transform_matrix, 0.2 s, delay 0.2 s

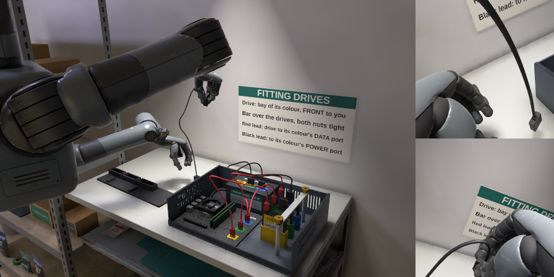R 628 173 370, 6 29 -96, 98 14 10, 1, tips 17 40 123, 25 59 124, 6 57 124, -14 43 57. L 589 281 97, 10 -29 -95, -95 -31 -1, 29, tips 17 -23 123, 25 -68 125, 6 -69 124, -13 -40 66. Base. Camera 10 -790 636, 51 79 -34, 83 -55 -3
right matrix: -0.167 0.984 0.056 0.628 0.946 0.144 0.290 0.173 0.277 0.101 -0.956 0.370; gripper: 0.001; thumb: 0.017 0.040 0.123; index: 0.025 0.059 0.124; middle: 0.006 0.057 0.124; ring: -0.014 0.043 0.057
left matrix: 0.291 -0.952 0.100 0.589 -0.905 -0.308 -0.294 0.281 0.310 -0.005 -0.951 0.097; gripper: 0.029; thumb: 0.017 -0.023 0.123; index: 0.025 -0.068 0.125; middle: 0.006 -0.069 0.124; ring: -0.013 -0.040 0.066
base: 0.000 0.000 0.000

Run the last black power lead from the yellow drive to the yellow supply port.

right matrix: -0.167 0.984 0.056 0.628 0.946 0.144 0.290 0.173 0.278 0.101 -0.955 0.371; gripper: 0.000; thumb: 0.026 0.082 0.095; index: 0.023 0.034 0.111; middle: 0.006 0.033 0.109; ring: -0.013 0.043 0.057
left matrix: 0.300 -0.949 0.098 0.594 -0.902 -0.316 -0.294 0.273 0.310 0.000 -0.951 0.067; gripper: 0.023; thumb: 0.017 -0.026 0.123; middle: 0.006 -0.068 0.125; ring: -0.013 -0.040 0.068
